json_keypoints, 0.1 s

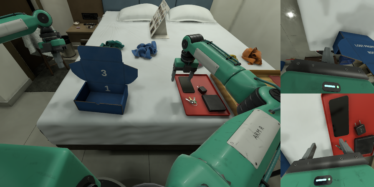R 678 -436 798, 0 1 -100, 3 -100 -1, 81. L 645 202 875, -33 -18 -93, 1 -98 19, 0. Base. Camera 99 -236 1262, 70 3 -72, 6 -100 2
{"right": {"points": [678.1, -437.3, 918.4, 676.3, -385.8, 798.8, 679.5, -486.9, 797.9]}, "left": {"points": [683.9, 223.6, 986.0, 645.1, 191.8, 876.6, 644.8, 211.4, 872.8]}, "base": [0.0, 0.0, 0.000]}

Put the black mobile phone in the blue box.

{"right": {"points": [703.5, -477.0, 905.9, 701.6, -425.3, 785.7, 706.2, -529.3, 786.0]}, "left": {"points": [689.3, 224.7, 985.5, 649.1, 192.3, 876.7, 648.8, 211.9, 872.8]}, "base": [0.1, 0.0, 0.000]}
